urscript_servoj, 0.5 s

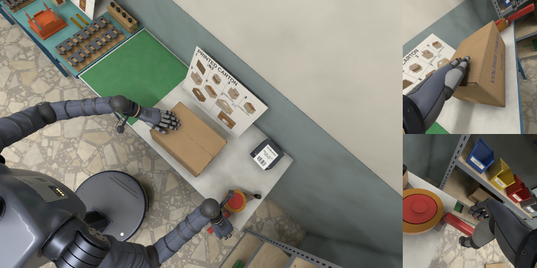R joints -1 31 24 106 -8 -111 76, 349 -579 933, 0 0 -100, -25 -97 0, 62, tips 15 9 124, 21 85 125, 4 86 125, -13 86 121, -27 88 109. L joints 42 14 -53 89 54 -53 -15, 541 -85 955, 12 -24 -96, -41 87 -26, 30, tips 55 -104 74, 27 -143 97, 4 -154 101, -18 -145 97, -40 -123 85. Torso joints 786. Base. Camera 314 -335 1969, 30 6 -95, 56 -82 13
servoj([-0.0155, 0.5420, 0.4242, 1.8583, -0.1467, -1.9448, 1.3182]) # right
rq_move(91) # right
set_thumb([0.015, 0.009, 0.124]) # right
set_index([0.021, 0.085, 0.125]) # right
set_middle([0.004, 0.086, 0.125]) # right
set_ring([-0.013, 0.086, 0.121]) # right
set_little([-0.027, 0.088, 0.109]) # right
servoj([0.7274, 0.2510, -0.9208, 1.5585, 0.9347, -0.9287, -0.2651]) # left
rq_move(176) # left
set_thumb([0.055, -0.104, 0.074]) # left
set_index([0.027, -0.143, 0.097]) # left
set_middle([0.004, -0.154, 0.101]) # left
set_ring([-0.018, -0.145, 0.097]) # left
set_little([-0.040, -0.123, 0.085]) # left
set_torso([0.786])
set_base([0.000, 0.000, 0.0000])

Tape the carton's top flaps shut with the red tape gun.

servoj([-0.0325, 0.5039, 0.4059, 1.7885, -0.1706, -1.8508, 1.3525]) # right
rq_move(92) # right
set_index([0.021, 0.085, 0.126]) # right
set_little([-0.028, 0.088, 0.109]) # right
servoj([0.7372, 0.2409, -0.9319, 1.5376, 0.9250, -0.9563, -0.2517]) # left
rq_move(216) # left
set_thumb([0.055, -0.104, 0.075]) # left
set_index([0.027, -0.139, 0.100]) # left
set_middle([0.002, -0.147, 0.109]) # left
set_ring([-0.018, -0.144, 0.097]) # left
set_little([-0.040, -0.123, 0.084]) # left
set_base([0.000, 0.000, 0.0002])
